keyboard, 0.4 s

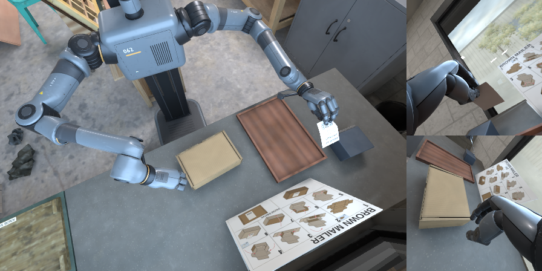R -161 734 125, 0 100 -1, 99 0 -12, 27, tips 17 25 123, 26 69 124, 6 69 125, -15 69 121. L 427 689 335, 41 47 -79, -20 88 42, 0, tips 17 -40 122, 24 -52 125, 6 -54 123, -13 -49 120. Base. Camera 1690, -6 92 38, 100 7 0

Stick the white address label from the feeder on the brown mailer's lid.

L> a111 r5 s18 k3 q2 l2
